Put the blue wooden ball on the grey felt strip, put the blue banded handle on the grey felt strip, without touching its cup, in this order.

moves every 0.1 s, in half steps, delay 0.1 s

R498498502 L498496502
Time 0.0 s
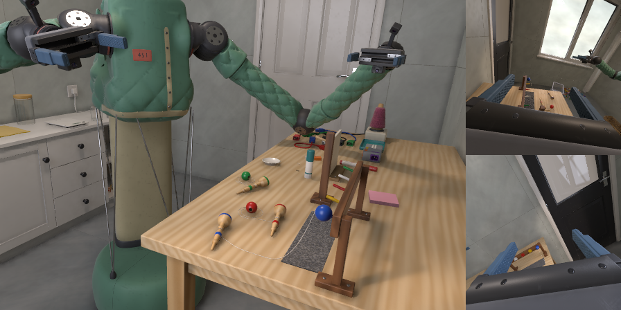C517 R438501407581507442442525422110e275528472 L592500491442507419419497558110e583571628

R508502501500500502500
R522508499503498508500
R548520494506496515500
R575532491507492523500
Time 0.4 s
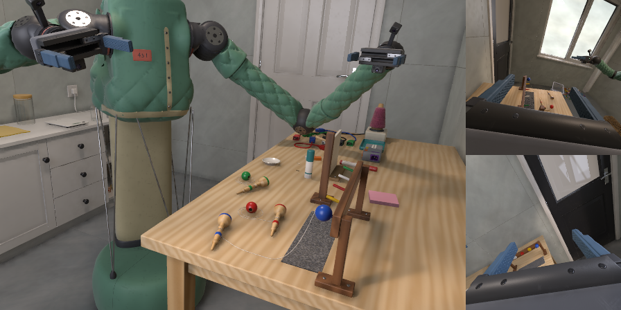C517 R442503407581511443442524422110e278528470 L592500491442507419419497558110e583570628

R593540489510492529500
R600542490510492531500
R598542490510490531500
R596542490510490531460e615494438 L497496504
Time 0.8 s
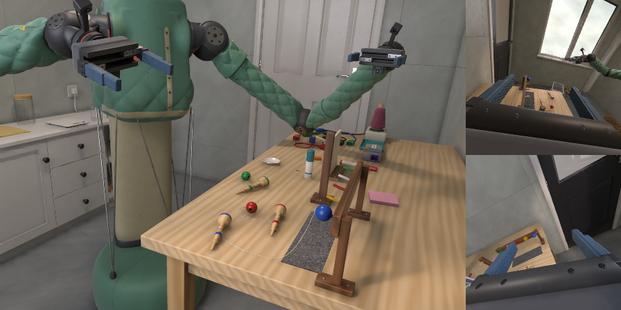C517 R463513403580532449442517420110e295526456 L592500490441507419419497559110e583570628

R596540490510492531460
R596542490512492531460
R593540489512492531460
R593542489510490531476
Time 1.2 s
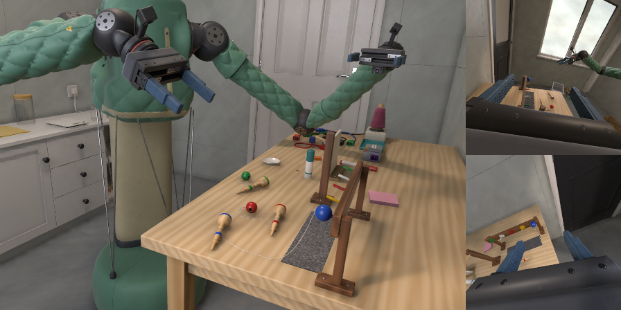C517 R484522401573554458445511417070e320523444 L592500491442507419419497558110e583571628

R594540491510490531500
R592540491510492531500
R591540489510492529500
R589542487509492527500
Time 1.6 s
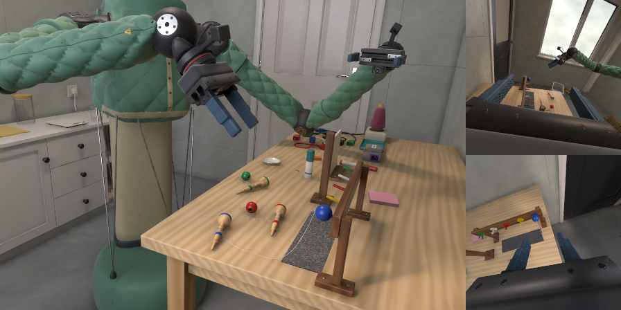C517 R506533398560573468449505414054e347518436 L592500491442507419419497558110e583571628

R587548487507492527500
R585554486507494525500
R571554485506496519500
R555552487503498512500
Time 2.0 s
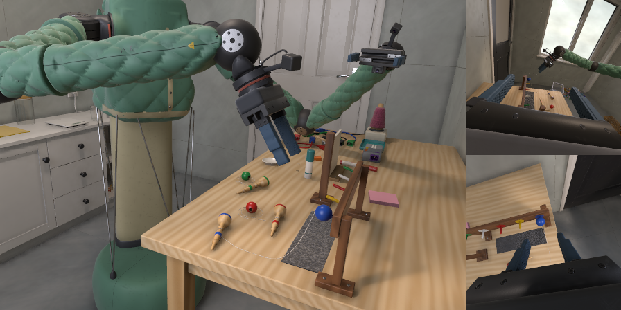C517 R526544394546586477454501411054e374514435 L592500491441507419419497558110e583570628

R533540490501498506500
R515526494
R506512497
hold
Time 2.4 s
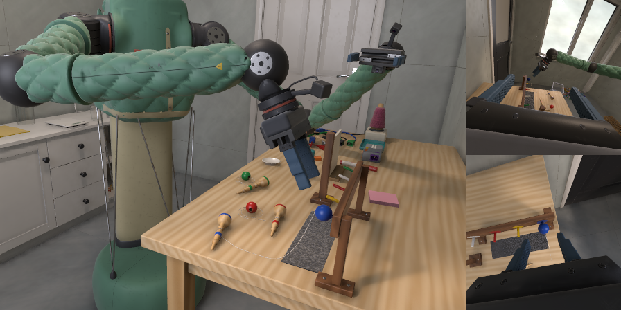C517 R533553392542588479455500411054e387516437 L592500491442507419419497558110e583570628

R498498500
hold
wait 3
R494492501
R492492501
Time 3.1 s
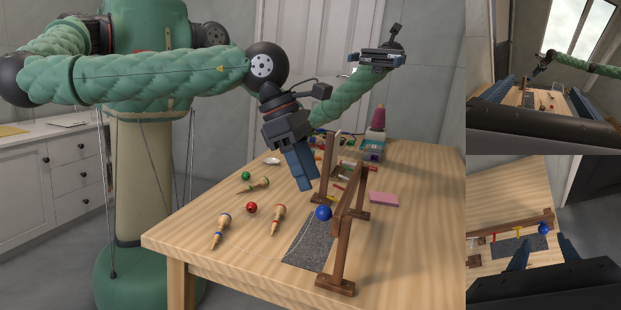C517 R534553392543588479455500411054e387516437 L592500491442507419419497558110e583570628

hold
hold
R500498502
R506510499
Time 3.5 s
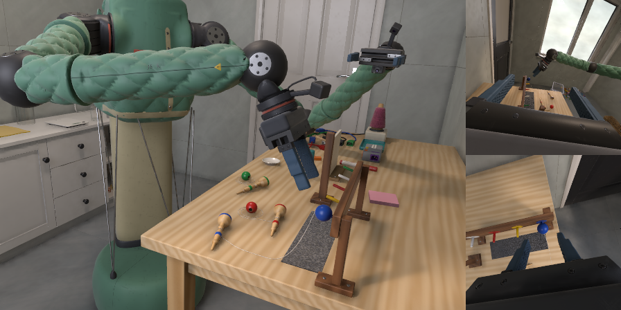C517 R533553392543588479455500411054e387516437 L592500491441507419419497558110e583570628

R513526494
R519542490
R523550487
R519542490
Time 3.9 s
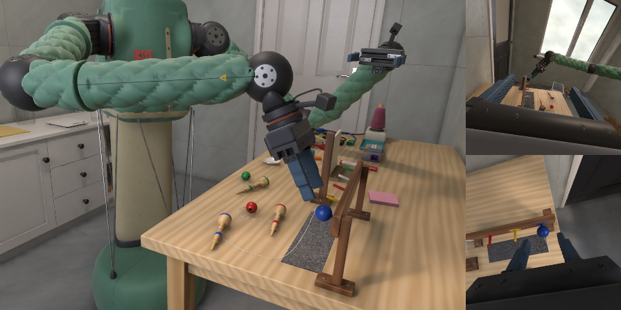C517 R536559391543588479455500411054e390519438 L592500491442507419419497558110e583570628

R513528494
R508516499
R502508498
hold
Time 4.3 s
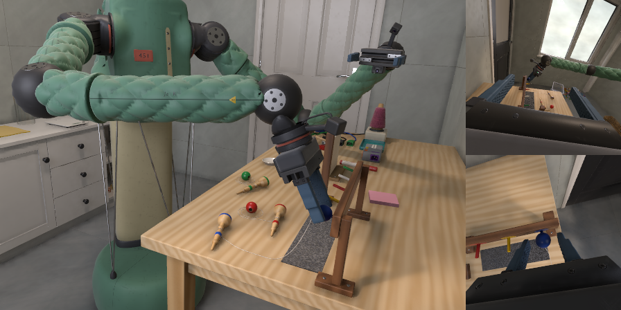C517 R540567389543588479455500411054e395522440 L592500491442507419419497558110e583570628

hold
R498496502500502500460
R498496502500502500460
R496496502500500500460
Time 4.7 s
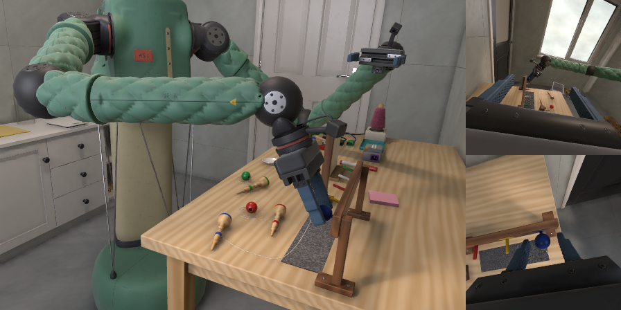C517 R540567388542588479455500411054e395522440 L592500491442507419419497558110e583570628

R496496500500500500467
R496496500
R491494505
R483492508
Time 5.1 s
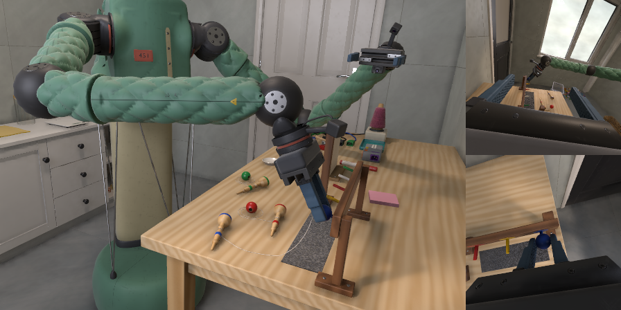C517 R540567388542588479454500411028e395522440 L592500491442507419419497558110e583570628

R473488511
R468486516
R472488516
R479492511
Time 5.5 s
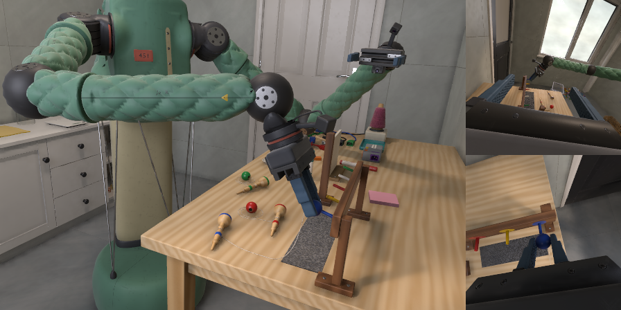C517 R535566391542588478454500411028e390523438 L592500491441507419419497558110e583570628

R489494507
hold
hold
hold
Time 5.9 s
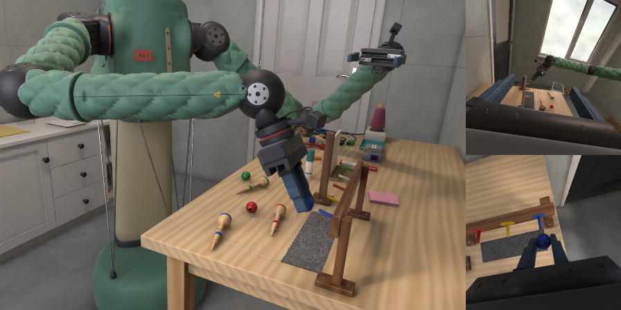C517 R533565392542588479454500411028e387523438 L592500491442507419419497558110e583570628

R501510506500502500500
R504528514500506500500
R509554527500514502500e528524513
R512574535500520502500
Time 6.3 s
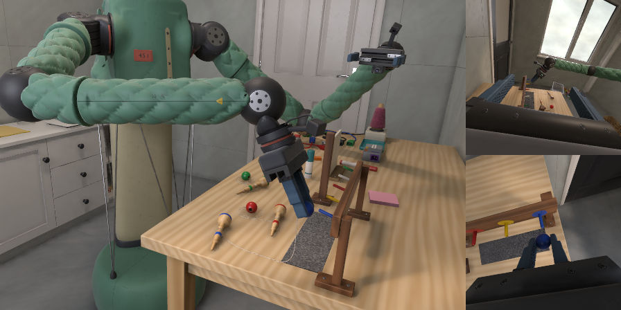C517 R533569394541588477451500413028e387524439 L592500491442507419419497558110e583570628

R515584537500518500500
R511580527500514500500
R506564513
R503546506
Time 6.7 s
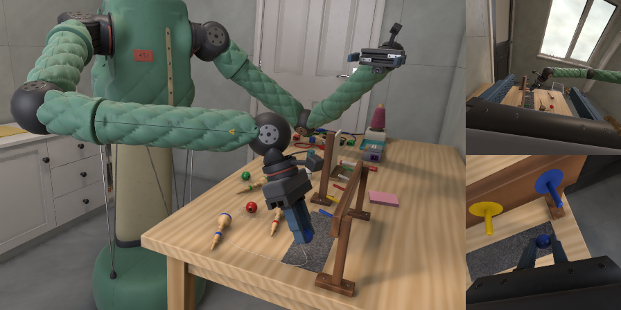C517 R537588400537589473441500419028e391532442 L592500491441507419419497558110e583570628

R500530502500502500500
R500518500
R500508500
R498504500500500500514
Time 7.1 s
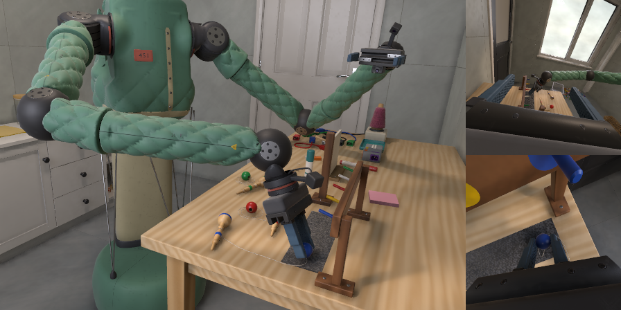C517 R538594400537589473440500420028e393536443 L592500491442507419419497558110e583570628

hold
hold
hold
hold
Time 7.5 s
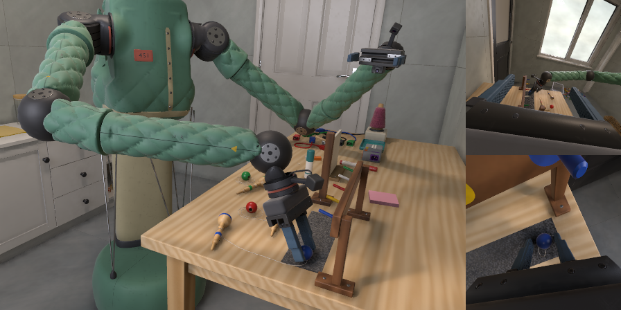C517 R538595400537589473440500420042e393536444 L592500491442507419419497558110e583570628

hold
hold
hold
R500496502
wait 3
R491484505
R483466510
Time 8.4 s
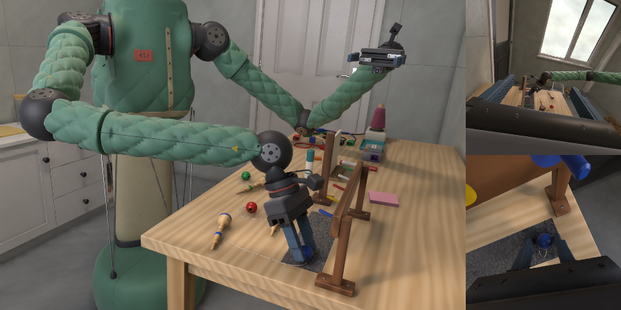C517 R538595400537589473440500420042e394536444 L592500491442507419419497558110e583570628

R468444520500506500500
R455436528500514500500
R449448528500524500500
R449470526502534500500
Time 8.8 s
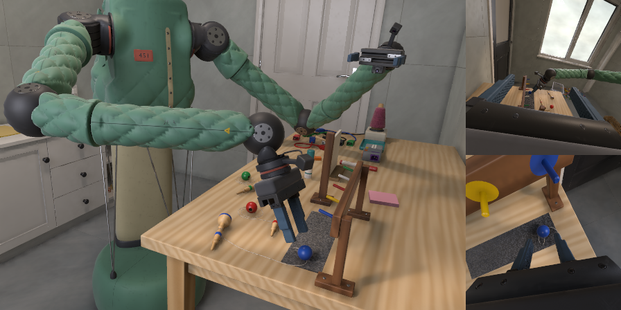C517 R532585404535589470436500423042e387533441 L592500491442507419419497558110e583570628

R452488522502536502500
R456496519502536502500
R458498519502536502500
R454498520502538502500
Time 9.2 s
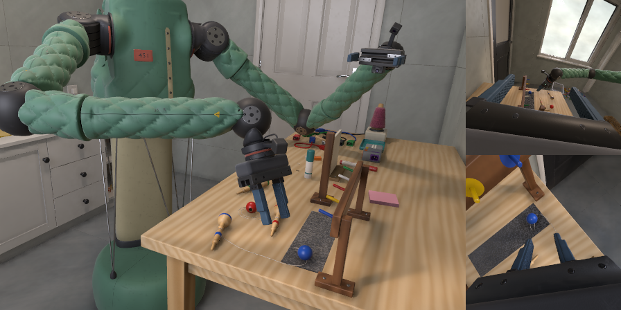C517 R522581409527589463419500442042e380533440 L592500491442507419419497558110e583570628

R456496519502536500500
R456498521502538500500
R456498521502538502500
R456498521502536502500
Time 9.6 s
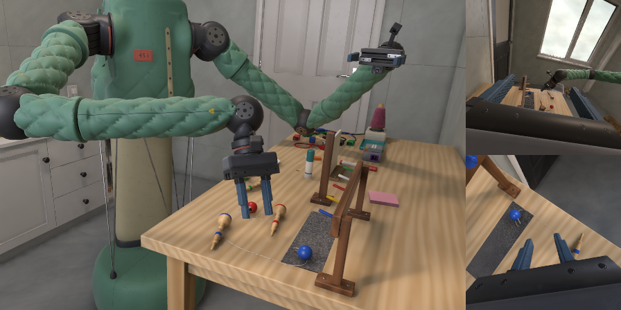C517 R512581413515590459405501468042e377536441 L592500491441507419419497558110e583570628

R454498520500536502500
R454498520500536502500
R456498519502536502500
R456498521502534502500
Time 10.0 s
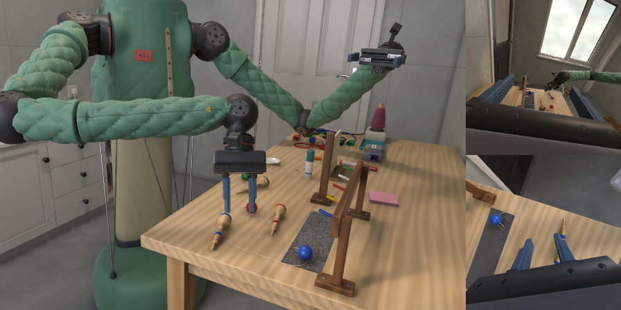C517 R503581418503590457400501495042e375539441 L592500491442507419419497558110e583570628

R462498519502530500500
R470496516502526500500
R481496510500516502500
R487498508500510502500
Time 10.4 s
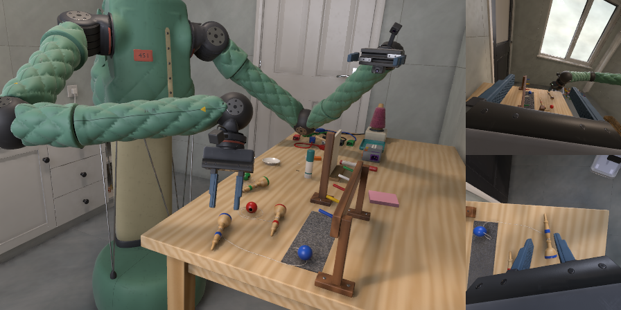C517 R495581422493591459402501518042e373542443 L592500491442507419419497558110e583570628

hold
hold
hold
R496512497
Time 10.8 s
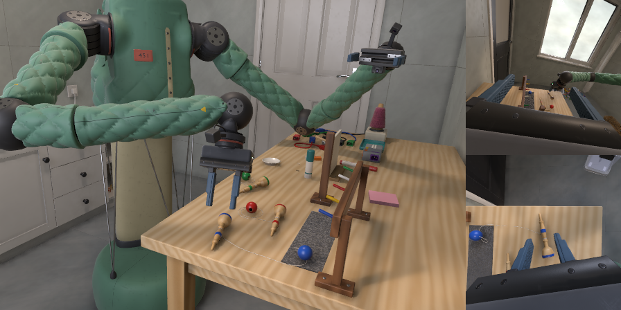C517 R494581422490591459403500522042e373543443 L592500491442507419419497558110e583570628

R495530489500502500500
R492544481
R493550479
R494542481
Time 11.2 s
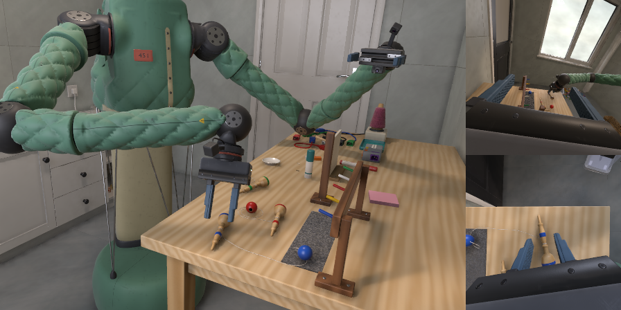C517 R493589419490591460403499523042e372545444 L592500491442507419419497558110e583570628

R495528489e504506503
R495514495
R496508497
hold
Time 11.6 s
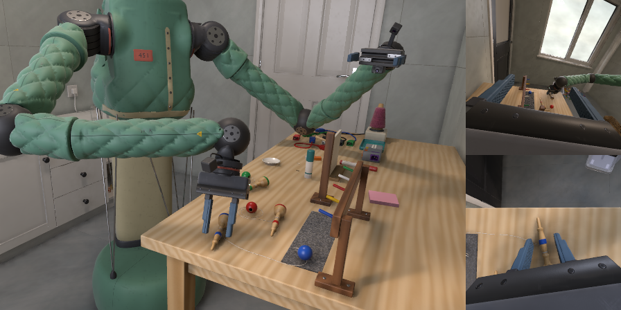C517 R492595417490591459403499523042e371546444 L592500491442507419419497558110e583570628

hold
R498496500500500498460
R498496500500500498460
R498496500500500500460
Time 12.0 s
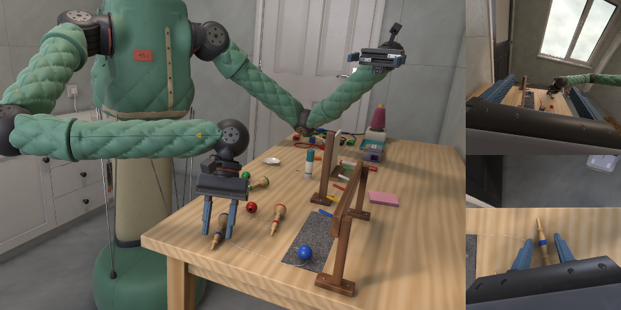C517 R492596416490591459403500523036e371547445 L592500491442507419419497558110e583570628

R498496500500500500475
hold
hold
R498496502
R498486502
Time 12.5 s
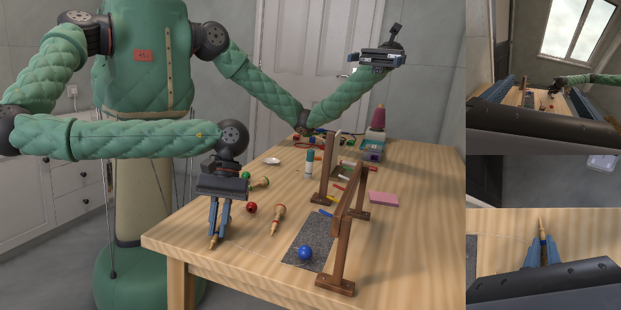C517 R492596416490591459403500523013e371547445 L592500491442507419419497558110e583570628

R498472502
R496456500
R496446500
R498454500
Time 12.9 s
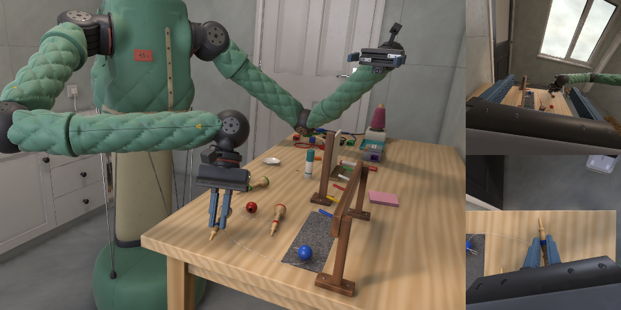C517 R492589416490591459403500523013e371545444 L592500491442507419419497558110e583570628

R498468500
R498484500
hold
hold
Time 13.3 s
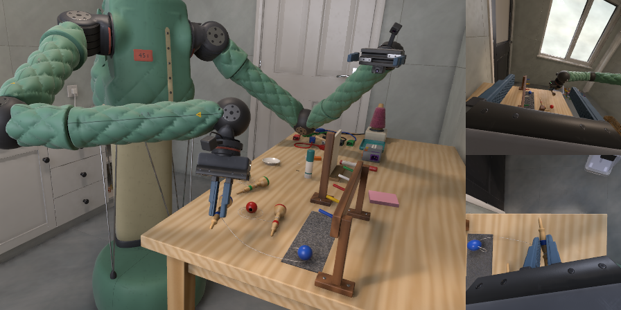C517 R492584416490591459403500523013e371542442 L592500491442507419419497558110e583570628

hold
hold
hold
hold
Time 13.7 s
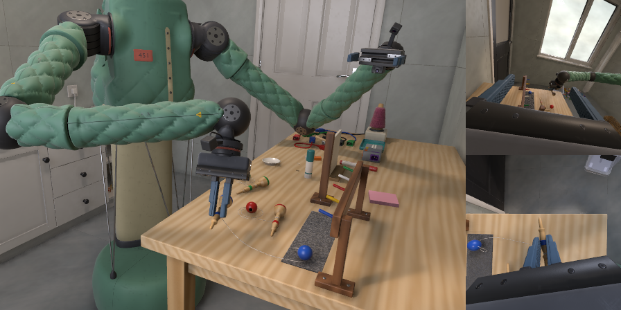C517 R492584416490591459403500523013e371542442 L592500491442507419419497558110e583570628

R512496497500502498500
R529496488498504496500
R556498479497508492500
R579498470497512488500
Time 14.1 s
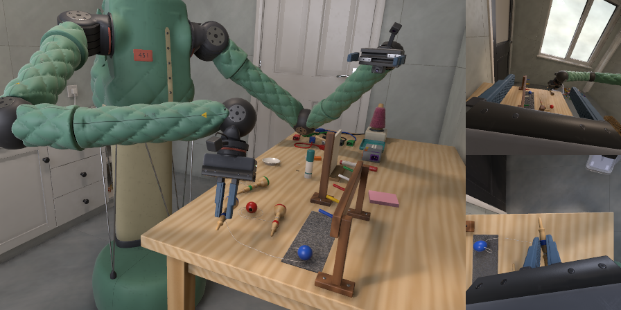C517 R497584414491591459403502526013e374542443 L592500491442507419419497558110e583570628

R593496471494512487500 L498496502
R600494476492514485500
R600492498492516483500
R598492524492516483500
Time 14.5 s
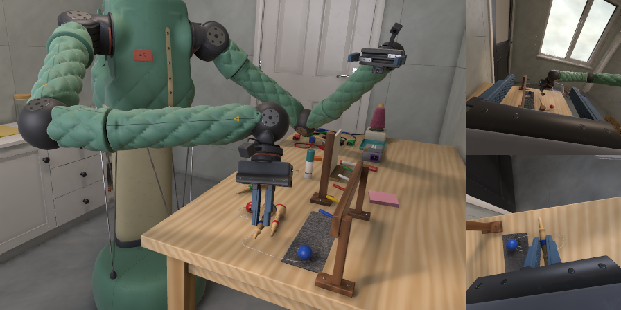C517 R518584408495590457407512536013e392542445 L592500491441507419419497559110e583570628

R589492550492514483500
R574496564494512485500 L496496500
R562514559497510488500
R550532544497508492500
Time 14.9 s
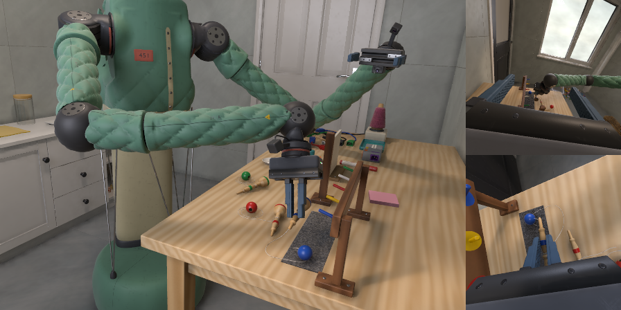C517 R536584419501588453414524544013e408544451 L592500491441507419419497558110e583570628

R533540522497504494500
R515534504
R504526498
R502516498
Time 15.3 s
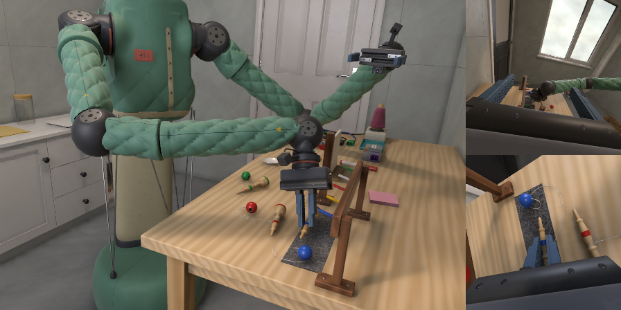C517 R543592423502587452416527546013e415549456 L592500491442507419419497558110e583570628

R500510500
R500504502500500500512
R498500502
hold
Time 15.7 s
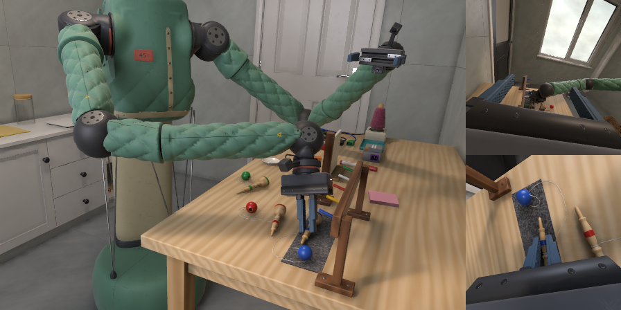C517 R544595423502587451416527546015e416550457 L592500491442507419419497558110e583570628

L496496502
hold
hold
R497488506
R495474513500502500540
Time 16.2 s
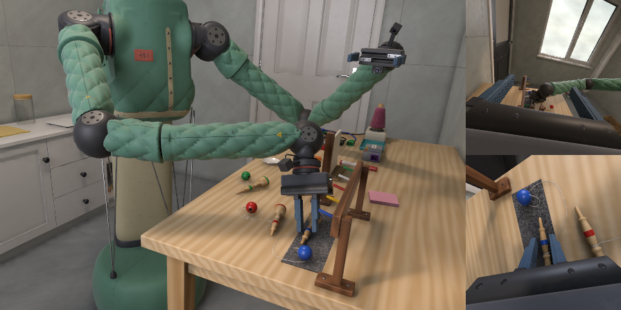C517 R544595423502587451416527546025e416550457 L592500491442507419419497558110e583570628

R495450523500502500540e511478495
R490432533500500500540e505476491
R474422537500500500524
R462428533
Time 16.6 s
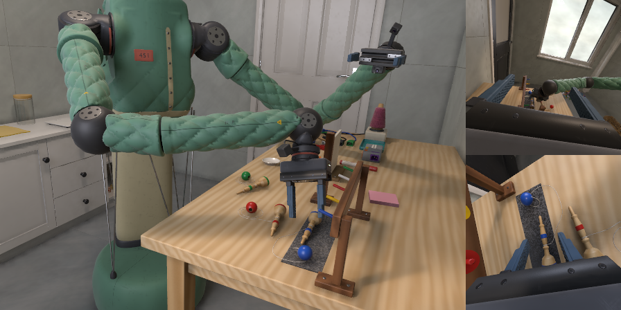C517 R543586427502587451416528546065e415546455 L592500491441507419419497558110e583570628

R461438525
R464452518
R473468513
R485480510
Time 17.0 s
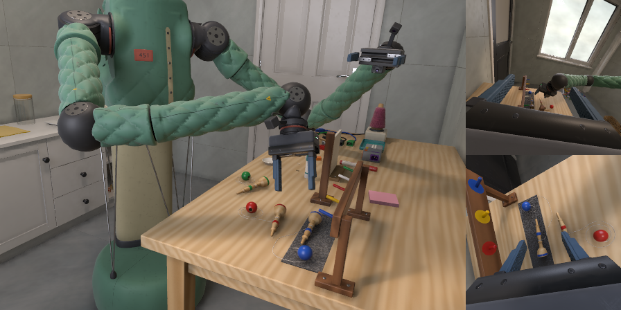C517 R534572434502587451416528547070e408544451 L592500491442507419419497558110e583570628

hold
R496494500
hold
hold
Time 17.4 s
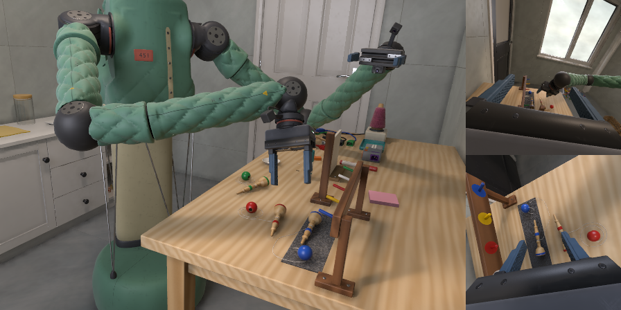C517 R533571434501587452416527547070e408544451 L592500491442507419419497558110e583570628

hold
hold
hold
hold
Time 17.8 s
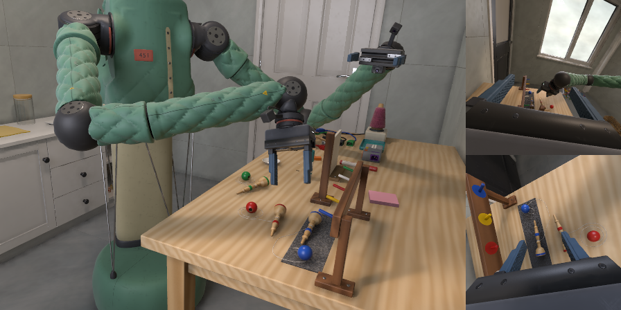C517 R533571434501587452416527547070e408544451 L592500491441507419419497558110e583570628

hold
hold
hold
hold
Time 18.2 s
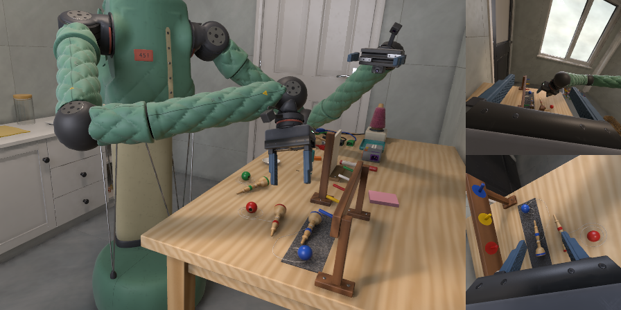C517 R533571434501587452416527547070e408544451 L592500491441507419419497558110e583570628

done
